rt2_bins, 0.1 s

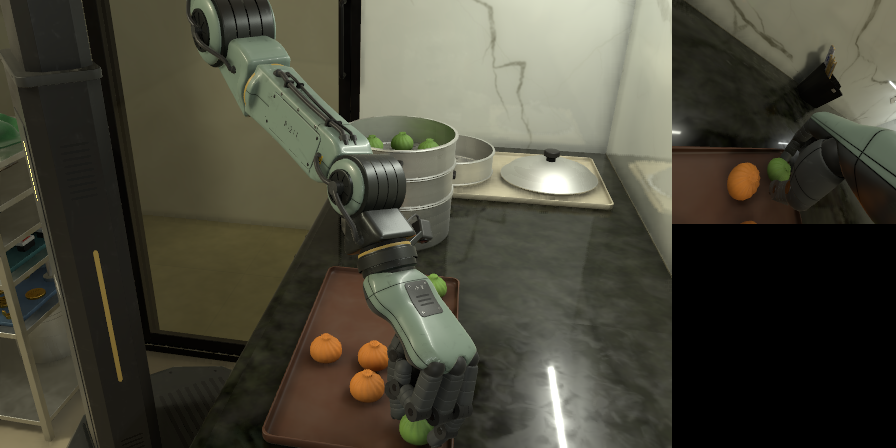R 96 -733 846, -21 -5 -98, 14 -99 2, 18, tips 19 31 148, 20 84 150, 8 52 85, -13 49 75. Base. Camera -247 -1131 1336, 46 77 -44, 86 -52 0

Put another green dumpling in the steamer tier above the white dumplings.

0 129 130 136 128 128 128 249 128 128 128 128 128 128 128 128 128 128 128 127 128 128 128
